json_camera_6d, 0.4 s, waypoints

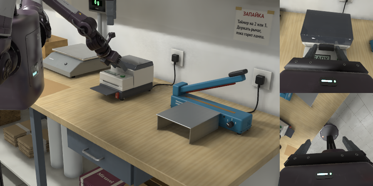R -89 -239 1135, -2 93 36, 0 36 -93, 110. L -99 -128 1746, 48 49 73, 71 27 -65, 64. Camera 1530, 2 -93 -36
{"right": {"position": [-0.089, -0.239, 1.135], "rotation": [1.000, 0.015, 0.011, 0.004, 0.357, -0.934], "gripper": 0.110}, "left": {"position": [-0.099, -0.128, 1.746], "rotation": [0.511, -0.831, 0.218, 0.710, 0.266, -0.652], "gripper": 0.064}}

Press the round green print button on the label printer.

{"right": {"position": [-0.090, -0.239, 1.134], "rotation": [1.000, 0.016, 0.011, 0.005, 0.356, -0.934], "gripper": 0.110}, "left": {"position": [-0.104, -0.130, 1.716], "rotation": [0.561, -0.773, 0.296, 0.710, 0.266, -0.652], "gripper": 0.024}}
